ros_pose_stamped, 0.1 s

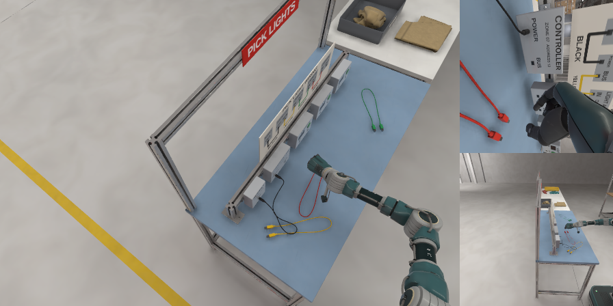R 534 -621 950, 10 -70 -71, 99 9 5, 15, tips 15 26 124, 15 68 125, 6 43 74, -10 41 66, -21 39 60. Base. Camera 406 111 2252, 35 -37 -86, -82 -56 -9
pose: {position: {x: 0.5345, y: -0.6215, z: 0.9495}, orientation: {x: 0.632, y: 0.674, z: -0.240, w: 0.298}}
gripper: {position: 0.0153}
thumb: {thumb_x: 0.0148, thumb_y: 0.0256, thumb_z: 0.1240}
index: {index_x: 0.0154, index_y: 0.0683, index_z: 0.1255}
middle: {middle_x: 0.0061, middle_y: 0.0434, middle_z: 0.0744}
ring: {ring_x: -0.0097, ring_y: 0.0406, ring_z: 0.0659}
little: {little_x: -0.0214, little_y: 0.0393, little_z: 0.0595}
base: {forward: 0.0000, left: 0.0000, turn_left: 0.000}

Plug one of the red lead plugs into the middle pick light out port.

pose: {position: {x: 0.5322, y: -0.6358, z: 0.9486}, orientation: {x: 0.589, y: 0.686, z: -0.271, w: 0.330}}
gripper: {position: 0.0151}
thumb: {thumb_x: 0.0147, thumb_y: 0.0254, thumb_z: 0.1240}
index: {index_x: 0.0145, index_y: 0.0683, index_z: 0.1248}
middle: {middle_x: 0.0061, middle_y: 0.0434, middle_z: 0.0747}
ring: {ring_x: -0.0097, ring_y: 0.0406, ring_z: 0.0660}
little: {little_x: -0.0212, little_y: 0.0393, little_z: 0.0596}
base: {forward: 0.0002, left: 0.0000, turn_left: 0.000}
